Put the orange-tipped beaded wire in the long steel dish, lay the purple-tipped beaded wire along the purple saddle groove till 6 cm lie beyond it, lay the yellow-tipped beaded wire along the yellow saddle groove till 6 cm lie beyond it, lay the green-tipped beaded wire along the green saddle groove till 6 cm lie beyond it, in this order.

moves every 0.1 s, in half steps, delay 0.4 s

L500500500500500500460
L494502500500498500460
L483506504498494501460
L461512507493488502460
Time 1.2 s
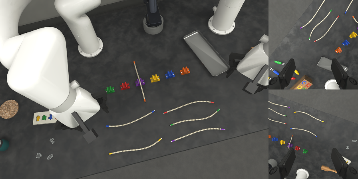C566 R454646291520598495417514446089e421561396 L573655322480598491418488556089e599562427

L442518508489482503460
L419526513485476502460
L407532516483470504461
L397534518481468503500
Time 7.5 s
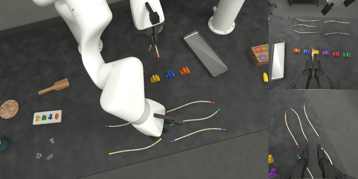C566 R512672290551586496484505401023e443568374 L505649365524578442406504467004e584561433

R556544498497478487500e531546458 L601510558518488484500e566528527
R536544497500484492500e527540467 L598516553521488483500e554524514
R519532497500492494500 L589526541521488483500
R505522497 L578536528522488485500
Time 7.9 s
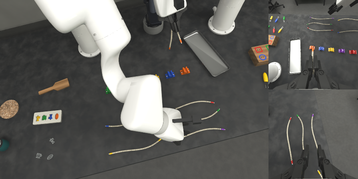C566 R529681290560580507509502400023e451576363 L526648378530578445408510463004e601567451

R500510498 L566542506519490490500
R502502500500500500500 L555546487514492493500
L545552468509494496500
L536554453504496499500
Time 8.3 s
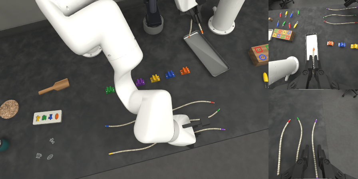C566 R538690290564575514521500402023e456585355 L548652389544580460413527458004e615574456

L530554448
L530556448
L527560451
L526564455
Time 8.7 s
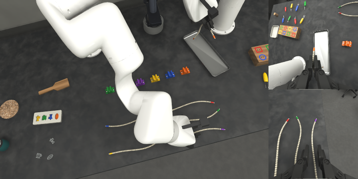C566 R538691290564575514521500402023e456585355 L558661386550581470417535457004e613573456

L522564462
L516564469
L509560480
L507554489
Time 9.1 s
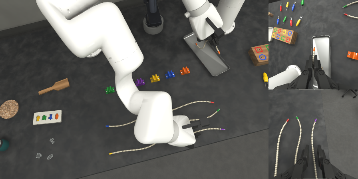C566 R538691290564575514521500402023e456585355 L564673375550582472418536456004e603568452

L501542496
L496532501
L495520503
L497512505
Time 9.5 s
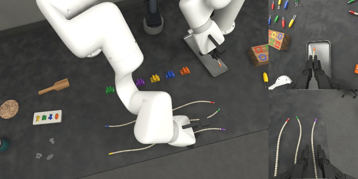C566 R538691290564575514521500402023e456585355 L568688368550582471417535456004e588562437

hold
hold
hold
R498512500500498500500 L500500500500500500518
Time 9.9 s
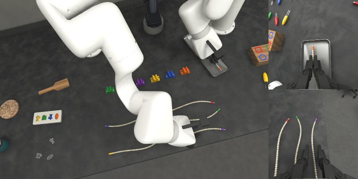C566 R538691290564575514521500402023e456585355 L568694368550582470417534456004e584561431

R498524500500496500500
R498532501500494500500
R502528500500494500500
R500518500500496500500
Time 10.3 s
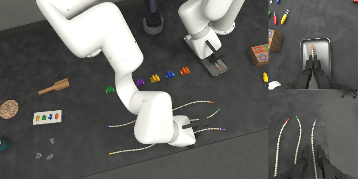C566 R538691290564575514522500402023e456585355 L568695369549582470417534456004e584561430

hold
hold
R500502502500500500478
hold
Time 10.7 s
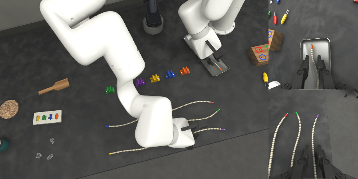C566 R538697290564575517526500403023e457588352 L568695369549582470417535456022e584561430

hold
hold
hold
R500502498
hold
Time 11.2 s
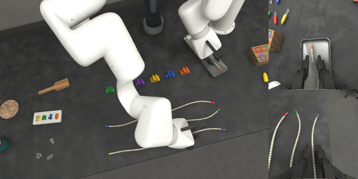C566 R538697290564575517526500403022e457589352 L568695369549582470417535456022e584561430

hold
hold
hold
hold
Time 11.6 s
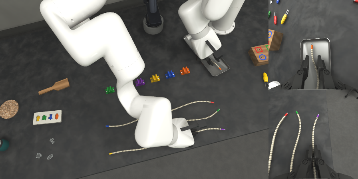C566 R538697290564575517526500403005e457589352 L568695369549582470417535456022e584561430

R502494500500502500500
R504484501500506502500
R508464500500510502500
R512446503499516504500
R514426503499522506500
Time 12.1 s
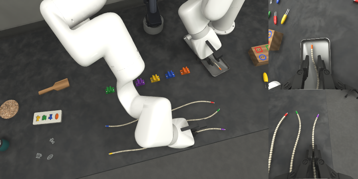C566 R538697290564575517526500403005e457589352 L568695369549582470417535456022e584561430

R519412507499526506500
R518402502498530508500
R513404505500532508500 L500498500
R505410512500534506500 L500488498
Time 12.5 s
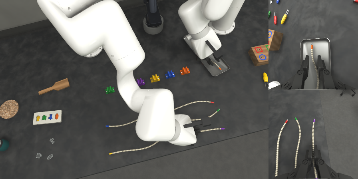C566 R540686290563577509514500401005e456582359 L568695369549582470417535456022e584561430

R492428515500534506500 L500476498
R479446519499534506500 L497460495500502502500e538508553
R467460525499536506500 L497448487501506502500
R453476530499538506500 L491448469503512505500
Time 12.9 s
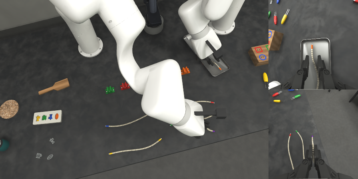C566 R543668291560580496493500400005e454575368 L568694369549582471417535456022e584561431

R443486531499538506500 L486458449502520507500
R439492530497538505500 L482478432502526509500
R438496532497536505500 L478492422503530511500
R445498532499534504500 L478498422505532512500
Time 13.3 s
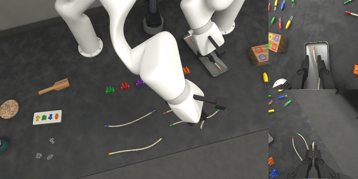C566 R535657297552582478464498407005e445566382 L567684365546583468414533461022e593563443

R449502531499532504500 L479498427503530511500
R449508531499530504500 L482500432503528511500
R447512532497530505500 L479500429505530512500
R440516533497532505500 L478500424507532512500
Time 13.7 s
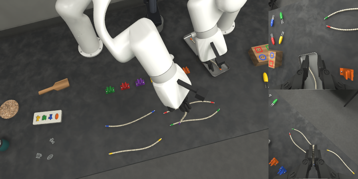C566 R523655304542583463440495420005e434562390 L562681350532587463406527481022e590562438

R438520534496534507500 L477500420507534512500
R434524535496538509500 L477502418508536510500
R438528540496536509500 L478502424508536510500
R444528542496534507500 L479502437504536509500
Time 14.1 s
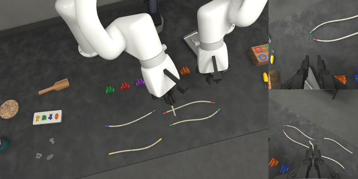C566 R511658311530583453424491436005e425561395 L558681334517591462402520504022e587561426

R451530548496530507500 L483502451500536508500
R460530554499524506500 L487506468498536510500
R469530560499518504500 L491504477496534509500
R478526563500512502500 L493506486494532507500
